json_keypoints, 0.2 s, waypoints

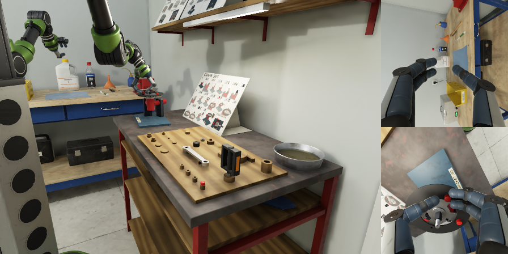R 614 -85 1018, 0 0 -100, -21 98 0, 16, tips 0 -17 129, 12 16 131, -12 16 131. L 611 414 1241, 90 33 -30, -29 -10 -95, 30, tips 0 24 145, 12 -23 146, -12 -23 146. Base. Camera -504 -705 1223, 91 29 -30, 31 -95 1
{"right": {"points": [613.4, -85.5, 1137.6, 617.6, -103.1, 1017.6, 609.9, -67.8, 1017.6], "thumb": [0.0, -17.2, 129.3], "index": [11.5, 15.9, 130.6], "middle": [-11.5, 16.1, 130.6]}, "left": {"points": [503.4, 374.9, 1277.3, 603.7, 411.5, 1217.1, 618.0, 416.5, 1264.5], "thumb": [0.0, 24.0, 145.5], "index": [11.5, -22.9, 146.1], "middle": [-11.5, -22.9, 146.1]}, "base": [0.0, 0.0, 0.000]}

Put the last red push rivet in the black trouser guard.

{"right": {"points": [575.8, -116.7, 1151.9, 579.4, -135.2, 1031.9, 572.7, -98.4, 1031.9], "thumb": [0.0, -18.2, 129.3], "index": [11.5, 16.9, 130.6], "middle": [-11.5, 16.5, 130.3]}, "left": {"points": [502.9, 374.6, 1277.5, 603.2, 411.3, 1217.2, 617.6, 416.3, 1265.0], "thumb": [0.0, 23.6, 145.4], "index": [11.5, -23.2, 146.2], "middle": [-11.5, -23.2, 146.2]}, "base": [-0.1, -0.1, 0.000]}
